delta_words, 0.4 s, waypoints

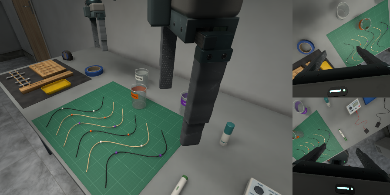R 47 163 211, 0 100 0, 13 0 -99, 128. L -210 240 740, 3 98 -17, 48 -17 -86, 128. Camera 476, 0 58 81, 100 0 0

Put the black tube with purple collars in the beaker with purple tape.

R tipaway 0 L right 14 down 72 near 94 tipnear 8 cw 6 tipleft 1
